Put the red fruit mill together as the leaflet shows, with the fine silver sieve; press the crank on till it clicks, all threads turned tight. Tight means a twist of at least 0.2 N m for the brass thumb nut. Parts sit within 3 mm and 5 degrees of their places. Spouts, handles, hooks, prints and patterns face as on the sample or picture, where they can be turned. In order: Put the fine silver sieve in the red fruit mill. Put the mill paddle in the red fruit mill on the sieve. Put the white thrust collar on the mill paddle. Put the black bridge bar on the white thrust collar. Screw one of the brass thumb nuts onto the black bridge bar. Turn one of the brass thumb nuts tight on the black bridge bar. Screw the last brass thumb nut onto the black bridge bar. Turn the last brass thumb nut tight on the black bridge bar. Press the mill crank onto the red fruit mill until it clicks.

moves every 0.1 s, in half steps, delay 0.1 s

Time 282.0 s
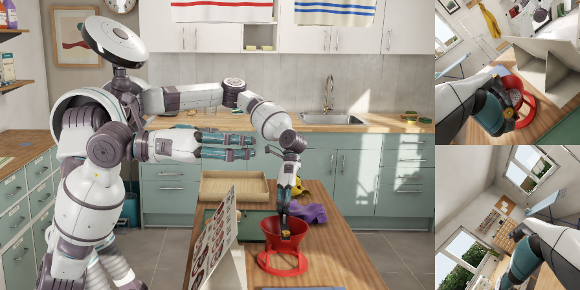C515 R508555471586506551551498414119t521486652i530630654m506630655e401655495 L564657621500600502509498600031t521468653i533417654m509417654e518567737

L498498501497438500500
L496500501499448498500e491426492
L498500501500456497500e494448489
L500502500502460499500e497466490
L500500500500462500500e499494498
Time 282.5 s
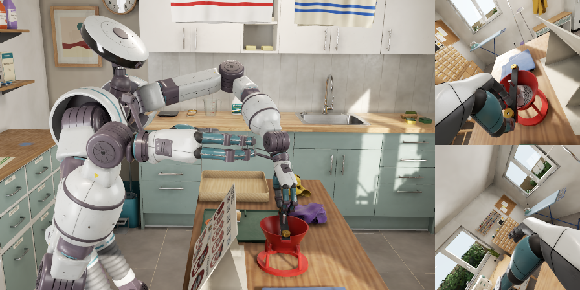C515 R508555471586506551551498414119t521486652i530630654m506630655e401655495 L564657621500600500461500592031t521468653i533417654m509417654e516548737

L500500500500458500500e498526517
L500500500500450500500
L503500500502440499500
L502500499500434497500
L500500497500426497500
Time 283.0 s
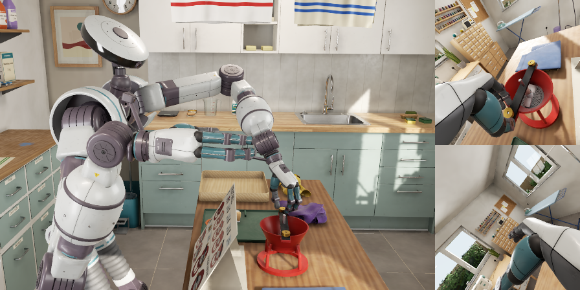C515 R508555471586506551551498414119t521486652i530630654m506630655e401655496 L564657621499600501425499567031t521468653i533417654m509417654e515553739

L500500500502412499500e523528460
L500500500502400499500
L499502498502390499500e537516410
L500500497503386500500
L499502498506384501500e535522386
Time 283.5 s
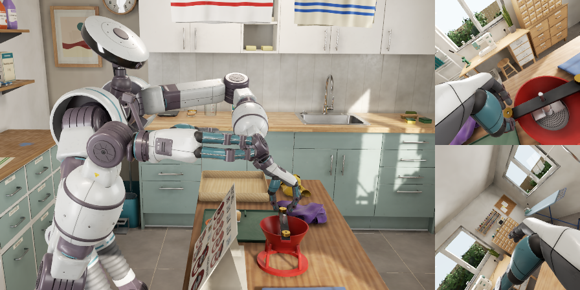C515 R508555471586506551551498414119t521486652i530630654m506630655e401655495 L564657621500600498401499489031t521468653i533417654m509417654e521561729

L497504500506398501500
L496500498506438501500
hold
hold
hold
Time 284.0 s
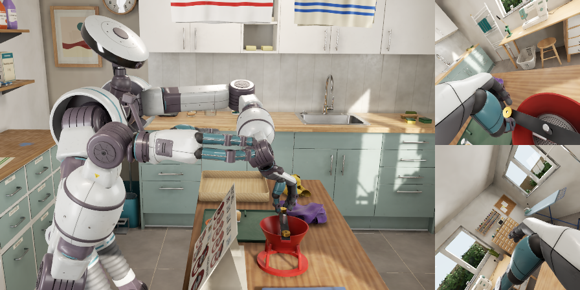C515 R508556471586506551551498414119t521486652i530630654m506630655e401655495 L564657621500600499423500436031t521468653i533417654m509417654e526566711

L500502500
hold
L502502499500500500500
L503502500
hold
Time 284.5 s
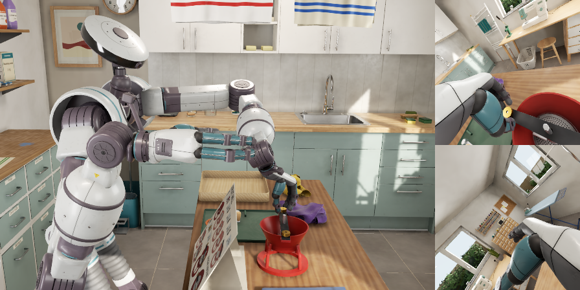C515 R508556471586506551551498414119t521486652i530630654m506630655e401655495 L564657621500600500423500436031t521468653i533417654m509417654e526566711

hold
hold
L497498500500502500500m500501500
L497498500500506500500t500497500i500503500m500504500
L498498501500508500500t500496500i500504500m500505500
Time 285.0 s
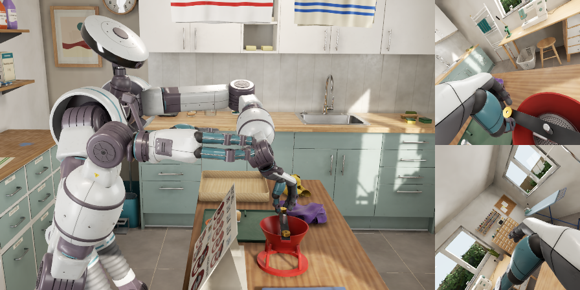C515 R508555471586506551551498414119t521486652i530630654m506630655e401655495 L564657621500600500422500437030t521468653i533417654m509417654e526566711

L498500501500508500500i500504500m500505500e499490506
L498500501500510500500t500497500i500504500m500505500
L500500500500516500500t500497500i500504500m500505500
L500498500500532500500t500497500i500501500m500500499
L500500500500552500500t500501500m500501499e488484544
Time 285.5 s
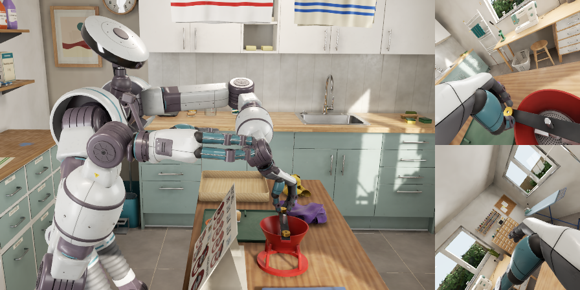C515 R508555471586506551551498414119t521486652i530630654m506630655e401655495 L564657621500600500416500446020t521463653i533423655m509424655e526564713

L500500500497578500500t500497499i500501499m500503498
L502498499497600500500t501493498i500504499m500506498e469478593
L500500500497612500500t501489497i499505499m500507498e463478598
L500498500497612500500
L500500500496600501500e467480570
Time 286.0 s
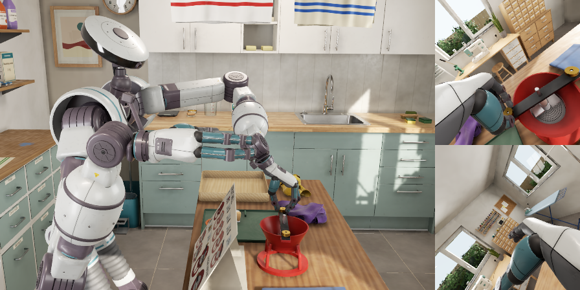C515 R508555471586506551551498414119t521486652i530630654m506630655e401655495 L564657621500600502402500522017t522462652i533425654m509424654e520559730

L500500500497588502500
L500500497497578502500
L500500497497566502500i500503499e493460500
L500500497497556502500
L500500497498546501500
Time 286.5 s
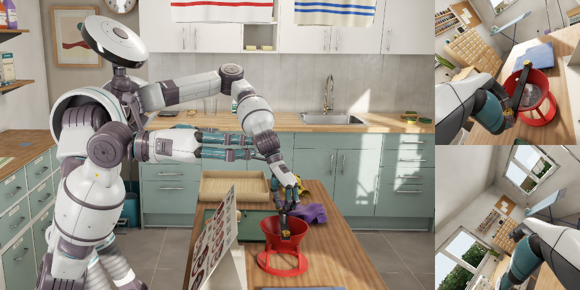C515 R508555471586506551551498414119t521486652i530630654m506630655e401655495 L564657622500600501440499580017t522462652i533425654m509424654e515552739

L500500497498542501500e500520507
L500500497498544501500e501568524
L500500500498546501500e500592530
L500500500498554501500e501610524
L502498499498562501500e501616512
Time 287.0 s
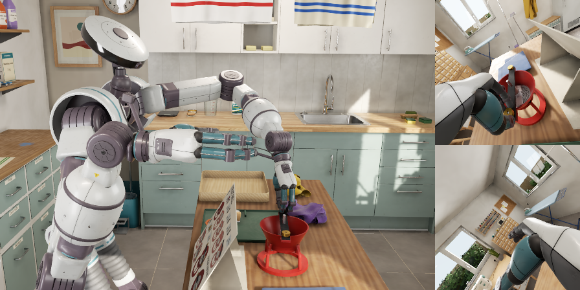C515 R508555471586506551551498414119t521486652i530630654m506630655e401655495 L564657622501600501476500597017t523462653i533426654m509425654e515559742

L502500499498570501500t498490497
L502498499498578501500
L499500498501586502500
L500500497501588502500e529532426
L500500497501578502500
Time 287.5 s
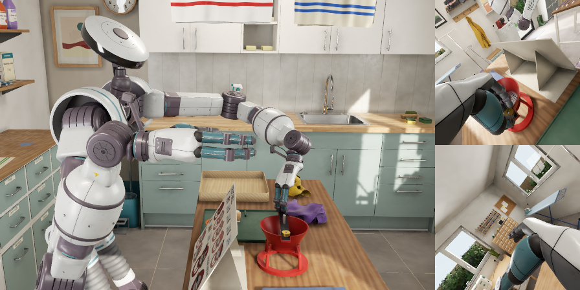C515 R508555471586506551551498414119t521486652i530630654m506630655e401655495 L564657621501600500542500591016t524462652i533425654m509425654e518581737

L499498498501548502500
L499500498501520502500t494491498
hold
hold
L499500498503498500500t495493498i500502499m500502499
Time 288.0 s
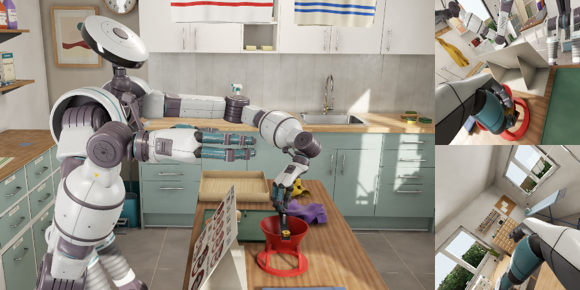C515 R508555471586506551551498414119t521486652i530630654m506630655e401655495 L564657621500600499566500575016t525462653i533424654m509426654e522584727

L499502498503494500500t499498500i500501500m500501500
L500502500500488500500t500501500i500499500m500499500
L500502500500482500500
L498502501500474500500t499501499i500498500m500499500e491492524
L500502500500470500500i500498500m500499500
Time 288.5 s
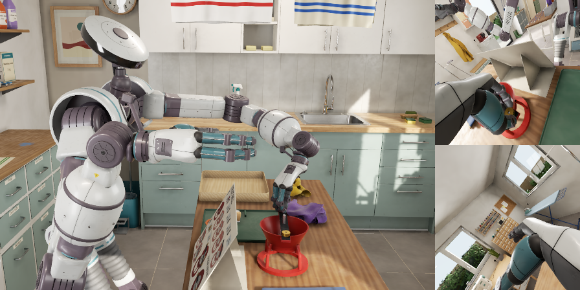C515 R508555471586506551551498414119t521486652i530630654m506630655e401655495 L564657621500600500558500582020t526464653i534424654m509425654e521584729

L500502500500478500500t500502500i500497500m500497500
L498506501t500502500
Lt500502500
Li500499500m500498500
Lt498500500i500498500m500496500
Lt497499500
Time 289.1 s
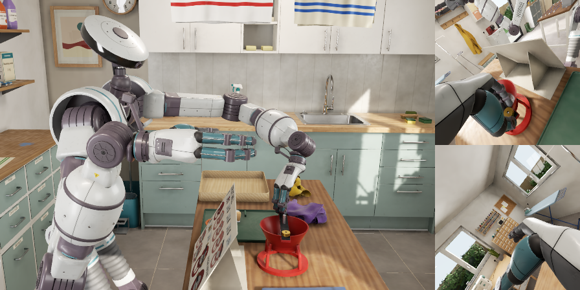C515 R508555471586506551551498414119t521486652i530630654m506630655e401655496 L564658621500600500547500588025t525467653i534420654m509422654e519582733

hold
Lt498500500
Li500499501
L498498501
hold
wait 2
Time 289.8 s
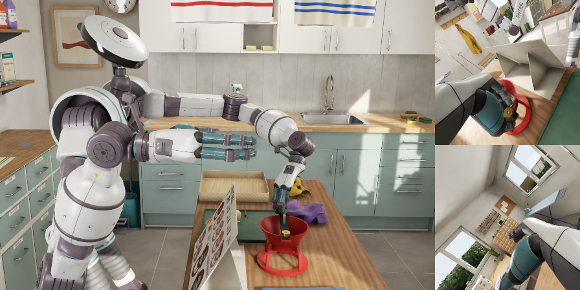C515 R508555471586506551551498414119t521486652i530630654m506630655e401655496 L564657621500600500547500588028t522466653i534418655m509418654e519582734

L503500500500502500500i500503500m500501501
L503500500500506500500t499496501i500506500m500504501
L500500500500510500500i500506500m500505500
L500500500500512500500i500506499m500506499
L500500500500514500500t500499500i500506500m500506500
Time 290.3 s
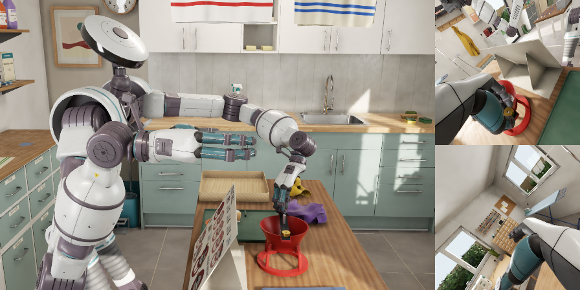C515 R508555471586506551551498414119t521486652i530630654m506630655e401655496 L564657622500600500551500586021t521464654i534423655m509422655e520583733

L500500500500518500500t500498500i500501500m500501500
L500500500500526500500t501486496i499505498m500505497e511500472
L502502499500534500500t502474492i498511496m499510495
L502500499500540500500t503467487i497515494m499514493
L499500498500540500500t501469488
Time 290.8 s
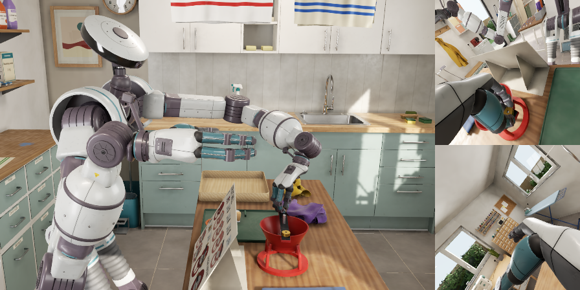C515 R508555471586506551551498414119t521486652i530630654m506630655e401655496 L564657622501600500569500572016t524461653i534425655m509425654e521584727

L499500498501540502500t499469488i497517494m499514494e515498456
L499498498501540502500
L500500500500540500500m500512495
L499500498502538499500
L499500498502528499500t496470489
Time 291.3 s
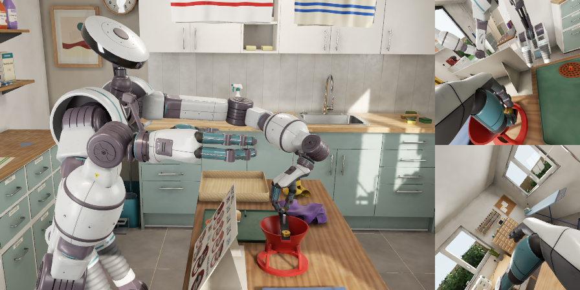C515 R508555471586506551551498414119t521486652i530630654m506630655e401655495 L565658622500600499589500545014t527460653i534425655m508426654e525585717

L499500498502518499500e505492476
L499500498500512500500t493470489
L497500500500512500500
L497500500500512500500
L498500501500510500500
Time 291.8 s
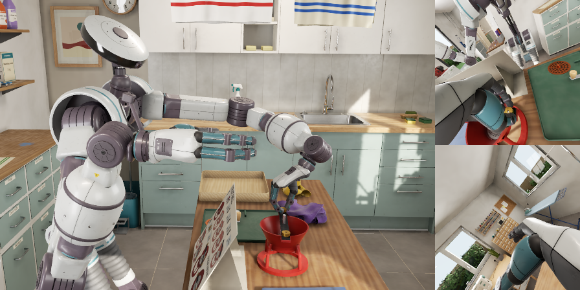C515 R508555471586506551551498414119t521486652i530630654m506630655e401655496 L564657621500600499595500531014t527460653i534425655m508427654e526584712

Lt494470488
hold
L498498501502502499500
hold
L498500501500502500500
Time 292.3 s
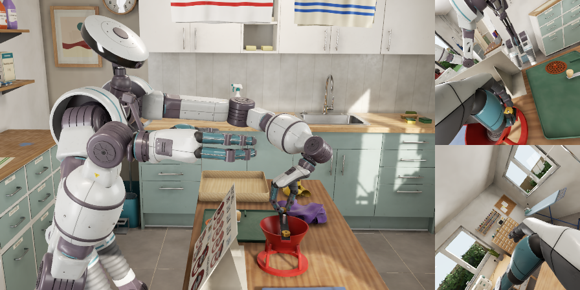C515 R508555471586506551551498414119t521486652i530630654m506630655e401655495 L564657621500600500596500528014t524460653i534425655m508428653e526584711

L498500501500506500500t494470488m500509495
L498500501500512500500
L498500501500518500500
L498500501500522500500
L498498501500516500500
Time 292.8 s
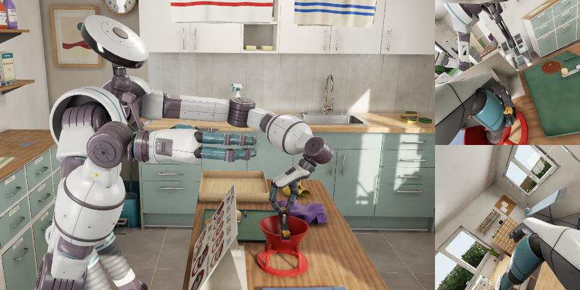C515 R508555471586506551551498414119t521486652i530630654m506630655e401655495 L565658621500600500598500520014t522460653i534425655m508427653e526584709

hold
hold
hold
L498498501500498500500t497485495i499509497m500505498
L498498501500496500500t501500500i500501500m500501500e501492504
L498500501500494500500t500501500i500499500m500499500
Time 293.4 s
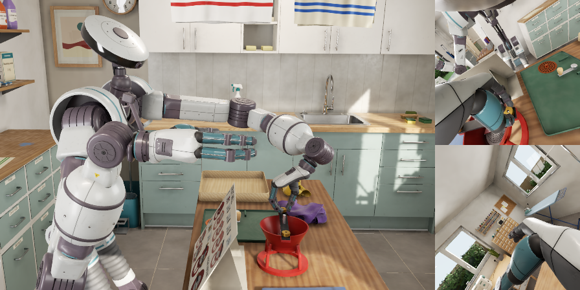C515 R508555471586506551551498414119t521486652i530630654m506630655e401655495 L565658621500600500599500516014t522460653i534425655m508427653e527584707

L500500503500494500500
L500500503500494500500t499499500i499499500m500498500
L501500502500494500500t499500500i499499500
Lt500503500i500494500m500495500
L500500500500498500500t499506499i500491499m500491500
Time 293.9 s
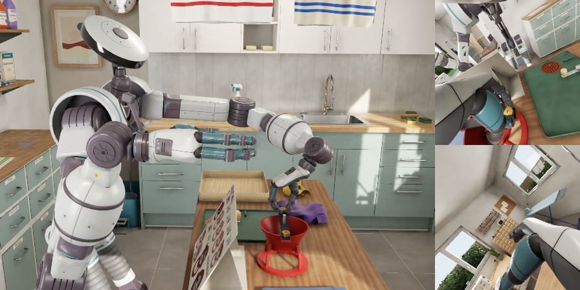C515 R508555471586506551551498414119t521486652i530630654m506630655e401655495 L564657621500600500598500521019t522463654i534423655m508425654e527584708

Lm501490500
Lt500502500i500498500m501495501
L500498500
L500486500
L498472504500498500500m500501500
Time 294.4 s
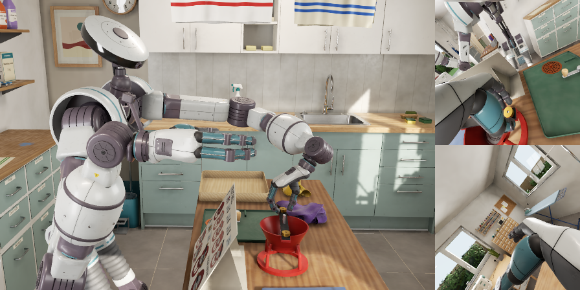C515 R508555471586506551551498414119t521486652i530630654m506630655e401655495 L564657621500600500598500522033t521468653i534415655m509415654e526584709

L488460521500490500500
L476458545500482500500e485476574
L464478575500478500500e473482608
L453506595500476500500e461496624
L448530604498472501500e449512633
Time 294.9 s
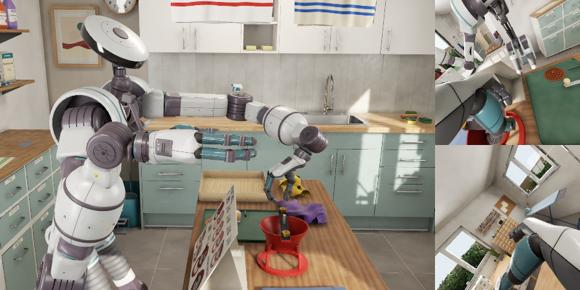C515 R508555471586506551551498414119t521486652i530630654m506630655e401655495 L560649629501600500595499532031t521468653i534416655m509416654e524579722

L449534603498470501500e441512629
L448542601498470501500e435514621
L449546598500470503500e431514614
L450544597500468503500e424514609
L450548597500468503500e419514603
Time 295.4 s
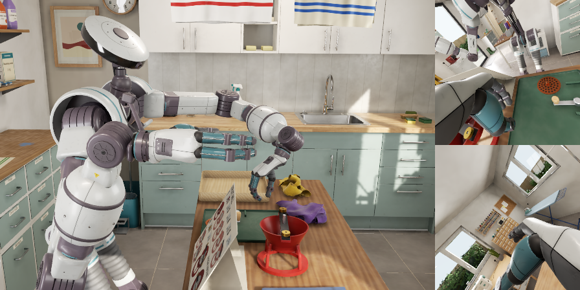C515 R508555471586506551551498414119t521486652i530630654m506630655e401655495 L547659655501600500584499555031t522468653i534416655m509416654e508582754

L450546597500470500500e415510596
L449550596500470500500e413508590
L451552594498470501500e411510581
L453554590498472501500e411508574
L460552580500474500500
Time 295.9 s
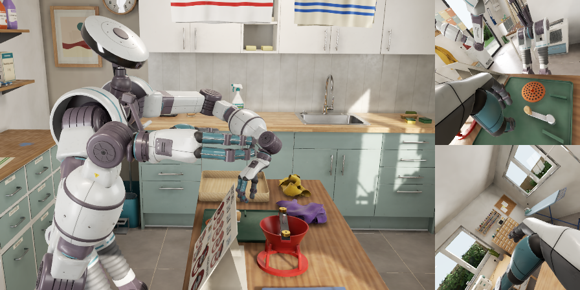C515 R508556471586506551551498414119t521486652i530630654m506630655e401655495 L534672680500600500565500576031t522468653i534416655m509416654e487585778

L465556566501474502500
L478548541501478502500
L492536516500484500500
L498520501500492500500
hold
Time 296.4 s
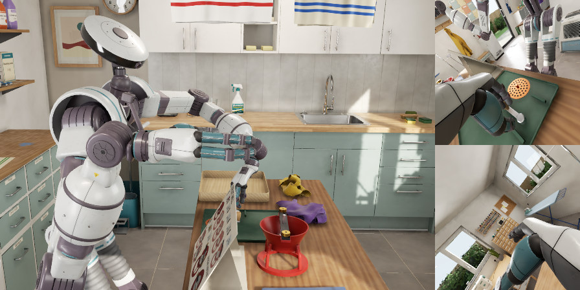C515 R508555471586506551551498414119t521486652i530630654m506630655e401655495 L527684694500600500548500588031t522468653i534416655m509416654e472587789

hold
L500500500
L500502503
L496512508
L492524513
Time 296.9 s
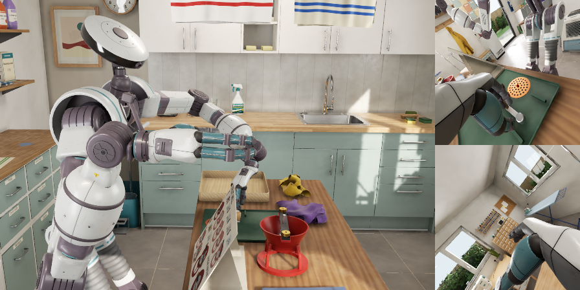C515 R508555471586506551551498414119t521486652i530630654m506630655e401655495 L527685694500600500547500588031t522468653i534416655m509416654e472587789

L490538517
L492542516e500506500
L494536509
L498524501
L502510499502500499500
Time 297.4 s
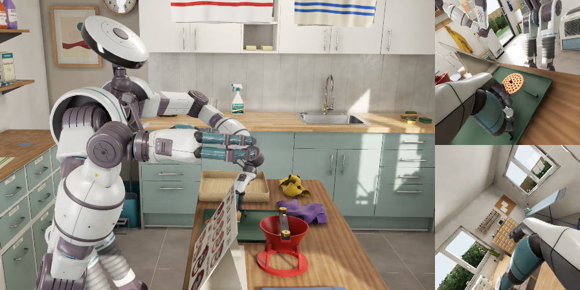C515 R508556471586506551551498414119t521486652i530630654m506630655e401655495 L525693698500600500547501588031t522468653i534416655m509416654e471589789

L500504500
hold
hold
L500500500500496500500t500498500i500503500m500502500
Lt500495500i500506500m500505500
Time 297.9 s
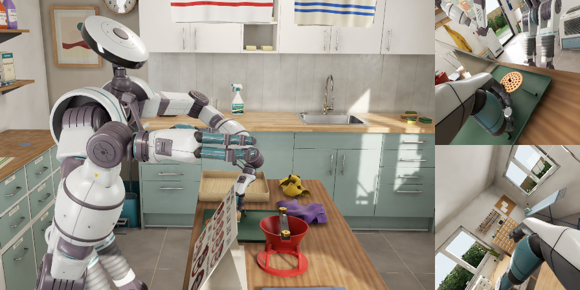C515 R508555471586506551551498414119t521486652i530630654m506630655e401655495 L525695697500600500547500588031t522468653i534416655m509416654e471589789

L500502500i500506500
L500502500500502500500t500495500i500506500m500505500
L500502500t500496500i500506500m500505500
L500502500500498500500t499500500i500506500m500505500
L500502500500498500500i500501500m500505500
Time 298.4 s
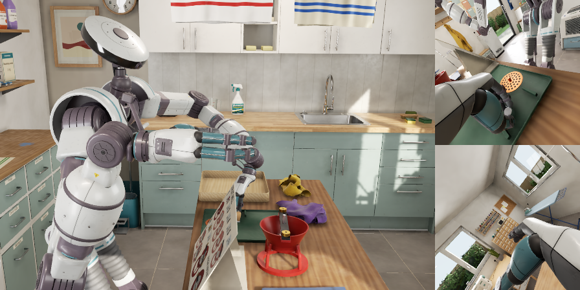C515 R508555471586506551551498414119t521486652i530630654m506630655e401655495 L525695698500600500547500589020t522463653i534423655m509422654e471589789

L498504501500502500500m500505500
Lm500505500
Lt501490498i499506499m499503499
Lt503476493i498513496m499508496
L501504502t504464486i497518493m499514492
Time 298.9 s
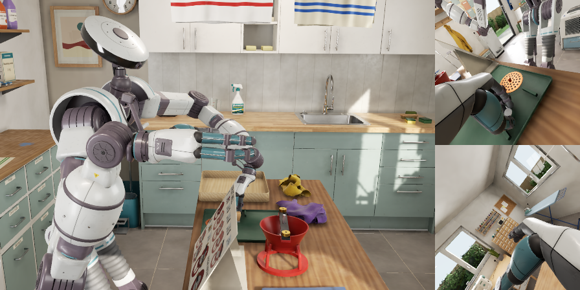C515 R508555471586506551551498414119t521486652i530630654m506630655e401655495 L525695697500600500547500588017t521464654i534426655m509427655e471589789

L500500500t505462485i497518493m499515492
L500490500t504463485i496519492m499516492
L500476497
L506452488
L509432476500502500500
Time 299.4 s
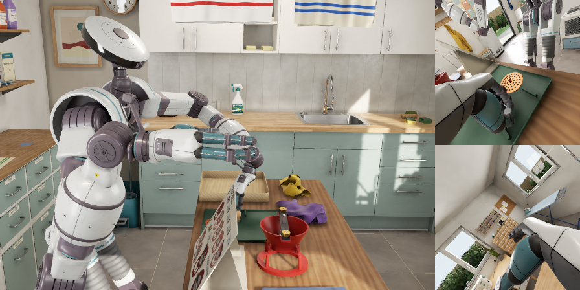C515 R508555471586506551551498414119t521486652i530630654m506630655e401655495 L525693697500600500547500588012t521460653i534428655m509427654e471589789

L518422451e525478486
L528424427500502500500e545480474
L533430410e560486460
L534438405500502500500e564490455
L535440404e566488448
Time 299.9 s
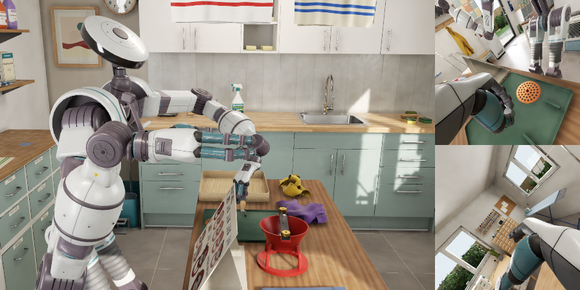C515 R508556471586506551551498414119t521486652i530630654m506630655e401655495 L530675684500600501548499588012t521460653i534428655m510427654e478585785

L535446404e568490444
L536448401499502498500e567490440
L535450399e566490435
L537448400499502498500e566486431
L536450401e563486428
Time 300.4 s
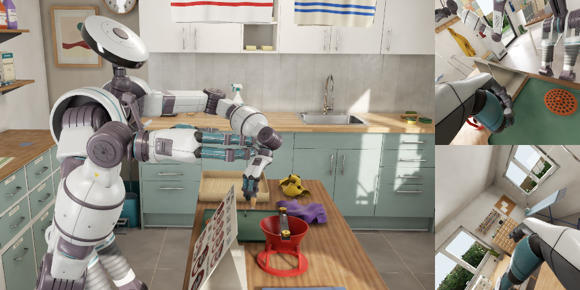C515 R508555471586506551551498414119t521486652i530630654m506630655e401655495 L539661658501600501549499587012t521460653i534428655m510427654e496582770

L536450401497502500500e561486422
L537448400e556482421
L536452401499502498500e553484418
L535454399499502498500e551484414
L536454398e549484411
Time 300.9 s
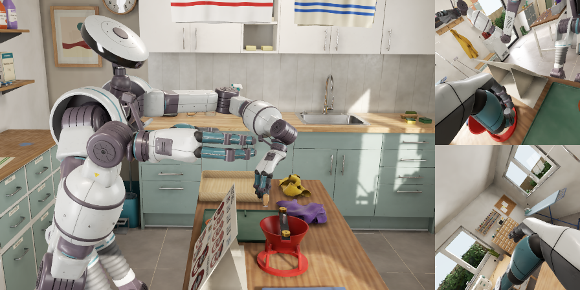C515 R508555471586506551551498414119t521486652i530630654m506630655e401655495 L549648633501600500551499586012t521460653i534428655m510427654e512577749

L538456397499502498500e545484406
L538464397e541488402
L538474397499502498500e536490401
L531502412e528504414
L524530435e518518434
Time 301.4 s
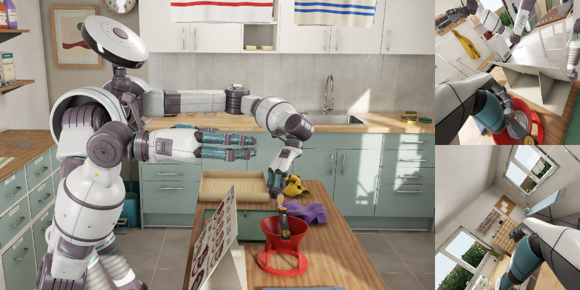C515 R508555471586506551551498414119t521486652i530630654m506630655e401655495 L558638606501600500552499585012t521460653i534428655m510427654e523574724

L513542468499500498500e508524467
L506532491e501518492
L498520504e498512504
L498510504e498506504
hold
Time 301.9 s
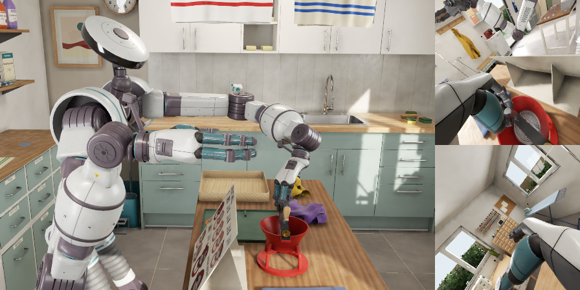C515 R508556471586506551551498414119t521486652i530630654m506630655e401655495 L561646597501600500553499585012t521460653i534428655m510427654e526578715

hold
hold
L500498500499500498500
L501500502
L501504502495498496500
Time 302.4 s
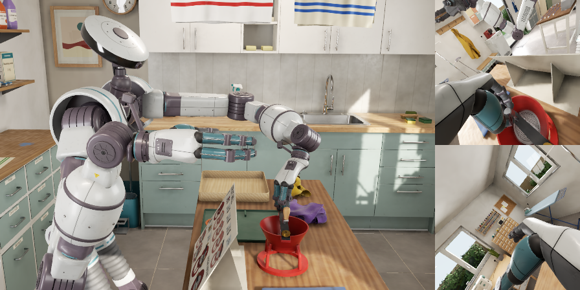C515 R508555471586506551551498414119t521486652i530630654m506630655e401655495 L561646597502600500553499585012t521460653i534428655m510427654e526578715

L501508502
L501510502496498498500
L500508500
L500508500
L499508498
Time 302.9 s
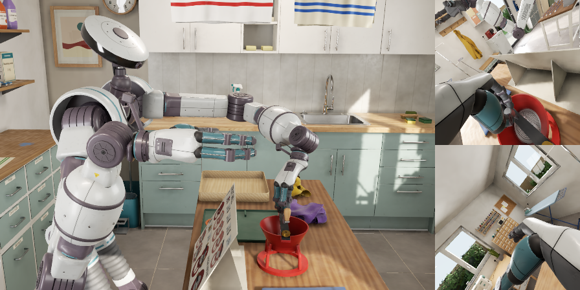C515 R508555471586506551551498414119t521486652i530630654m506630655e401655495 L562648597504600497551501586012t521460653i534428655m510427654e525580717

L499510498
L498510501
L500510500t505465486i496520492m498517491
L500508500
L500510500
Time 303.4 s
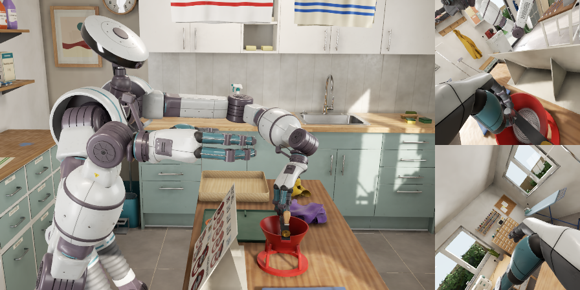C515 R508555471586506551551498414119t521486652i530630654m506630655e401655495 L562650597504600497551501586012t521460653i534428655m509427654e525581717

hold
L500504500
hold
hold
L500500500
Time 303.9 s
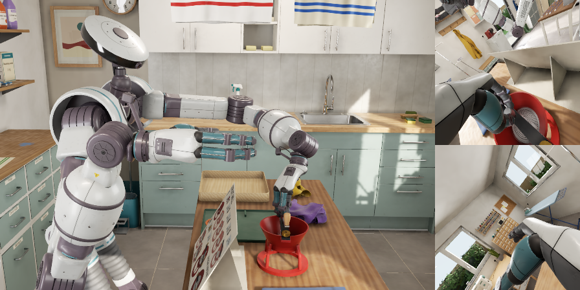C515 R508555471586506551551498414119t521486652i530630654m506630655e401655495 L562652597504600497551501586012t521460653i534428655m509428654e525582717

L500502500500502500500
L500506500500504500500
L500510500
L500514500e500502497
L500518500e500502497
